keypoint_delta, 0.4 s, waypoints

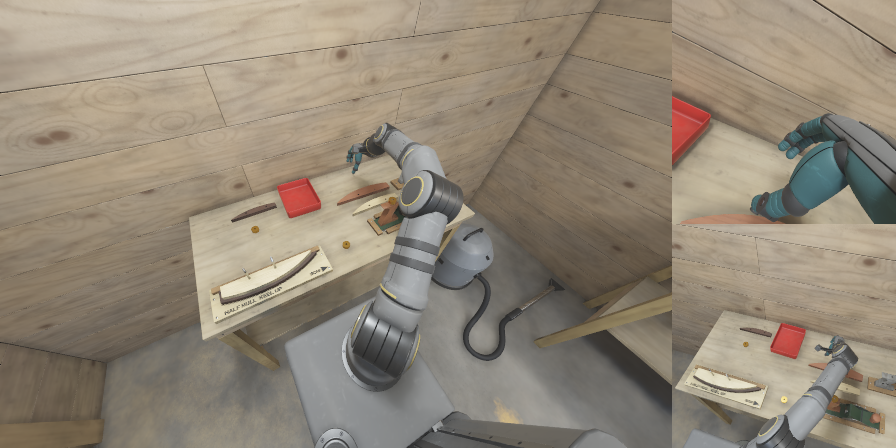R 58 511 704, -31 95 -1, -21 -6 98, 53, tips 13 6 105, 18 72 105, 4 73 106. Base. Camera 1554, 0 77 63, 100 0 0

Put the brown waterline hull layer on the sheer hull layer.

R530580522591506507559516496t500500500i500500500m500500500
